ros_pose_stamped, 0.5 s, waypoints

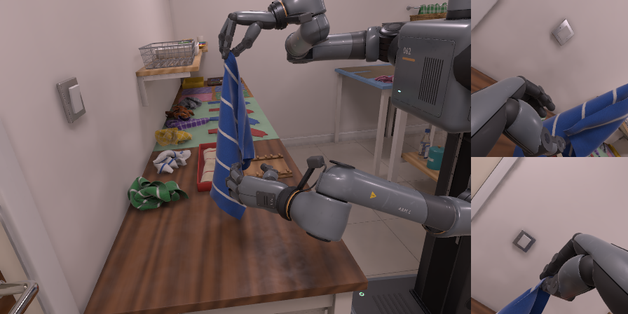R 617 6 1252, 58 2 -81, 81 2 58, 0, tips 16 40 124, 24 51 125, 6 49 125, -13 48 121. L 590 160 1013, 2 -100 -5, -100 -2 -1, 44, tips 17 -17 124, 26 -77 125, 6 -76 125, -15 -77 121. Base. Camera 632 783 1325, -1 -91 -41, -100 5 -8
right_pose: {position: {x: 0.6174, y: 0.0061, z: 1.2519}, orientation: {x: 0.664, y: 0.683, z: 0.219, w: 0.212}}
right_gripper: {position: 0.0000}
right_thumb: {thumb_x: 0.0159, thumb_y: 0.0404, thumb_z: 0.1236}
right_index: {index_x: 0.0238, index_y: 0.0507, index_z: 0.1250}
right_middle: {middle_x: 0.0056, middle_y: 0.0488, middle_z: 0.1249}
right_ring: {ring_x: -0.0126, ring_y: 0.0476, ring_z: 0.1212}
left_pose: {position: {x: 0.5896, y: 0.1596, z: 1.0125}, orientation: {x: 0.515, y: -0.508, z: 0.495, w: 0.481}}
left_gripper: {position: 0.0435}
left_thumb: {thumb_x: 0.0170, thumb_y: -0.0165, thumb_z: 0.1240}
left_index: {index_x: 0.0262, index_y: -0.0767, index_z: 0.1250}
left_middle: {middle_x: 0.0056, middle_y: -0.0764, middle_z: 0.1249}
left_ring: {ring_x: -0.0153, ring_y: -0.0768, ring_z: 0.1211}
base: {forward: 0.0000, left: 0.0000, turn_left: 0.000}

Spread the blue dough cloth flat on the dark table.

right_pose: {position: {x: 0.6177, y: 0.0058, z: 1.2518}, orientation: {x: 0.664, y: 0.683, z: 0.219, w: 0.212}}
right_thumb: {thumb_x: 0.0208, thumb_y: 0.0674, thumb_z: 0.1114}
right_index: {index_x: 0.0229, index_y: 0.0335, index_z: 0.1172}
right_middle: {middle_x: 0.0056, middle_y: 0.0398, middle_z: 0.1201}
right_ring: {ring_x: -0.0131, ring_y: 0.0475, ring_z: 0.1212}
left_pose: {position: {x: 0.6098, y: 0.1217, z: 1.0121}, orientation: {x: 0.515, y: -0.508, z: 0.494, w: 0.482}}
left_gripper: {position: 0.0310}
left_thumb: {thumb_x: 0.0170, thumb_y: -0.0220, thumb_z: 0.1240}
left_index: {index_x: 0.0258, index_y: -0.0707, index_z: 0.1250}
left_middle: {middle_x: 0.0056, middle_y: -0.0710, middle_z: 0.1248}
left_ring: {ring_x: -0.0153, ring_y: -0.0718, ring_z: 0.1211}
